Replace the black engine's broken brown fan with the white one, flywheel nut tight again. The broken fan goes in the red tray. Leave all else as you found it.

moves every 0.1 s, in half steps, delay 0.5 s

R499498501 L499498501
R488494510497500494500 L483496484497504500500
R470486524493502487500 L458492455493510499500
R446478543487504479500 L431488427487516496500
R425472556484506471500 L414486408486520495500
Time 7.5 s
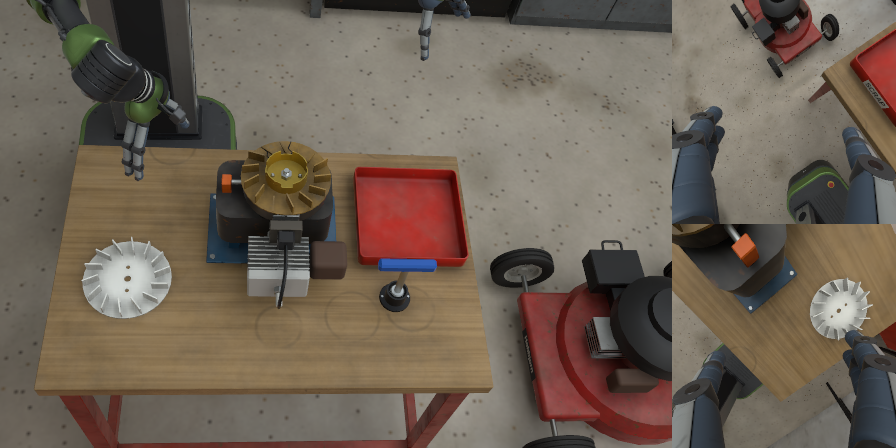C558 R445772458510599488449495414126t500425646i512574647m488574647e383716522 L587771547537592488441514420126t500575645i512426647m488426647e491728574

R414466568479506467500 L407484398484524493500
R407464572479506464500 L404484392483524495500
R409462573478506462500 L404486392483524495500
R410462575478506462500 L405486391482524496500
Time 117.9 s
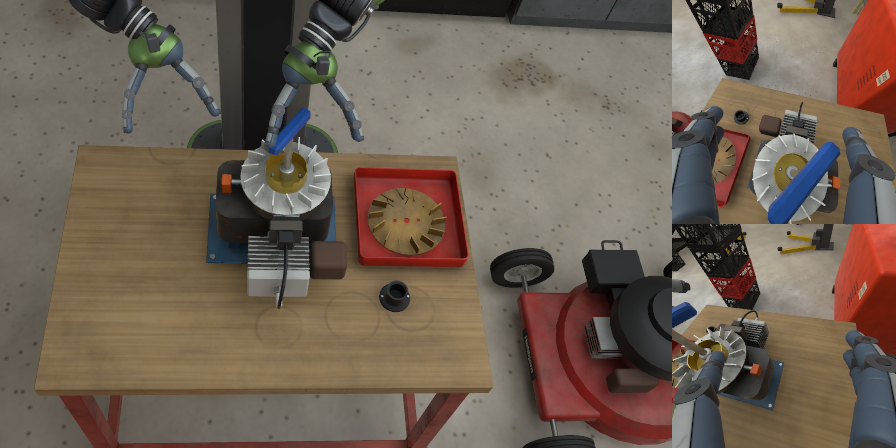C558 R452745451526558423405500469126t500425645i512574646m488574646e441736570 L514738443518569430403499474126t500575645i512427647m488425646e548738558

L475498521503450503500
L475498521503450503500
L476506519503454503500
L480522517503462503500
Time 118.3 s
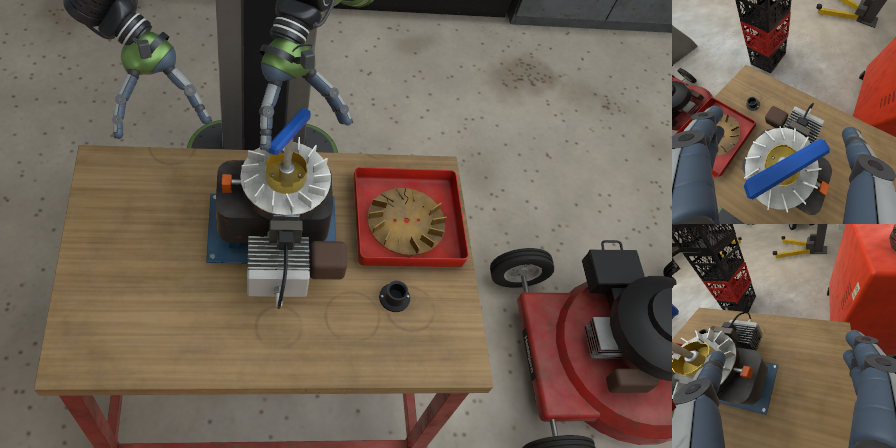C558 R450747451524557422404500471126t500425645i512574646m488574646e441736570 L510737446536570439414499449126t500575646i512427647m488425646e546739553

L486536514503472500500
L492544509
L498540506
L500528503
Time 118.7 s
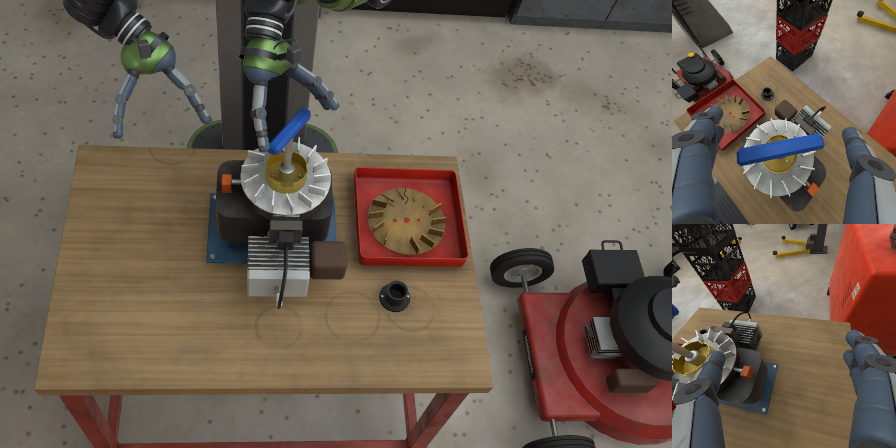C558 R450747451524557422404500470126t500425645i512574646m488574646e441736570 L507737449550572452431499427126t500575646i512427647m488425646e540738545

hold
hold
hold
hold
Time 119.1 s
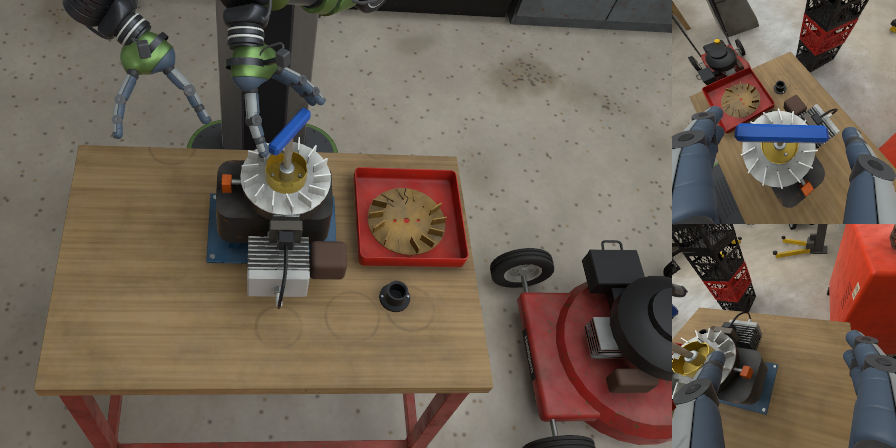C558 R450747451524557422404500470126t500425645i512574646m488574646e441736570 L504743451557573461443500418126t500575646i512427647m488425646e538738544

L502500504499498502500t500496500i500504500m500505500
L502500504499496502500t500488500i500511500m500513500
L503500503499494502500t500488500i500511500m500512500
L502500501500492500500t500489499i500510499m500511499
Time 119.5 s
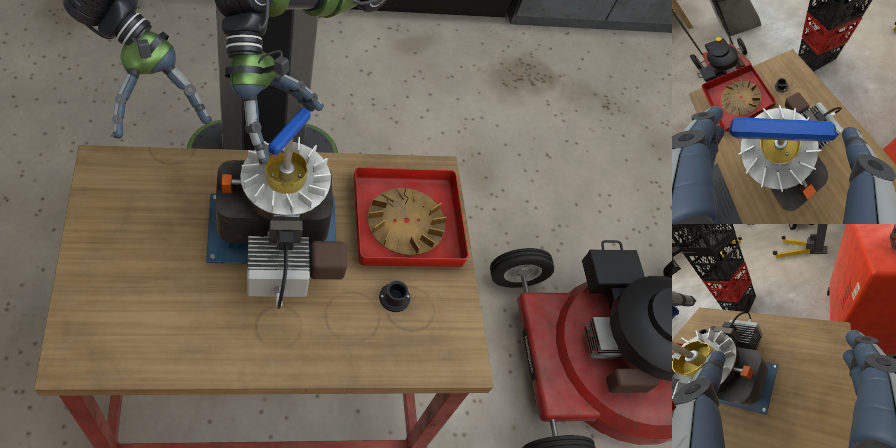C558 R450747451524557422404500470126t500425645i512574646m488574646e441736570 L504746451557573461443500418126t500575646i512427647m488425646e538738544

L502500501t500489500i500510500m500510500
Lt500495501i500502500m500504501
Lt500483503i500511503m500513503
Lt500471502i500521503m500523503
Lt500468501i500525502m500526502
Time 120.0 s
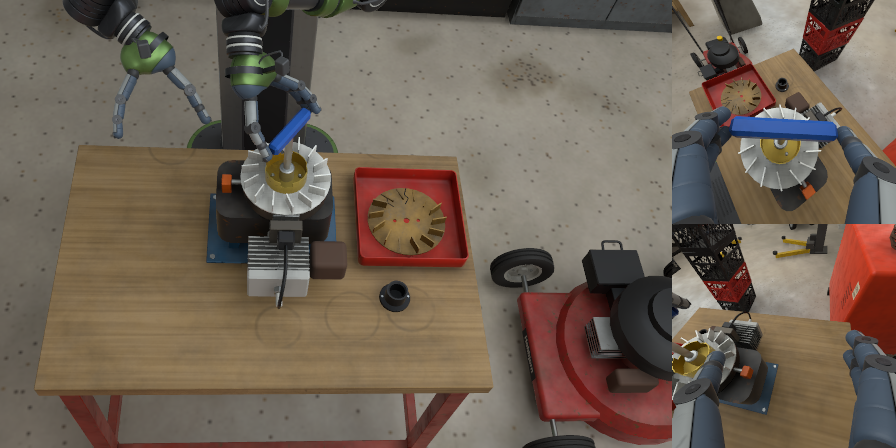C558 R450747451524557422404500470126t500425645i512574646m488574646e441736570 L504746451557573462445500416109t500564646i512437647m488438647e538738544

Lt500467500i500527501m500529501
hold
hold
hold
